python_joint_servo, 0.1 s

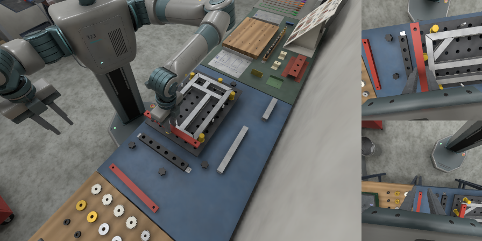R joints 107 63 -77 128 -66 106 -124, 426 -316 256, 0 1 -100, -24 97 1, 38. L joints 106 16 -103 96 104 -80 95, 593 12 134, 1 0 -100, -31 95 0, 25. Torso joints 671. Base. Camera 913 -157 755, -44 30 -85, 60 80 -2
right.servo_j([1.874, 1.094, -1.352, 2.239, -1.148, 1.849, -2.164])
right.gripper.move(0.038)
left.servo_j([1.847, 0.286, -1.798, 1.671, 1.812, -1.398, 1.650])
left.gripper.move(0.025)
torso.move(0.671)
base.move(0.000, 0.000, 0.000)

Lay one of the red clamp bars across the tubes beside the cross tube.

right.servo_j([1.874, 1.095, -1.352, 2.240, -1.149, 1.849, -2.164])
left.servo_j([1.871, 0.443, -1.812, 1.831, 1.802, -1.400, 1.651])
left.gripper.move(0.013)
